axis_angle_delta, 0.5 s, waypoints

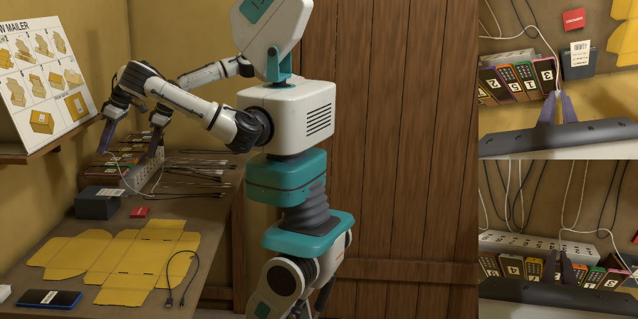R 618 -2 117, 31 15 -94, -44 90 0, 11. L 617 232 196, 37 18 -91, -44 90 0, 15. Base. Camera -717 1406 703, 53 -79 -31, -83 -55 -2

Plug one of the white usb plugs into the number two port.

right position: 1.4 0.9 0.1; rotation: 0.38 -0.93 0.00 1.3; gripper: 0.0
left position: 0.0 0.0 0.0; gripper: 0.0
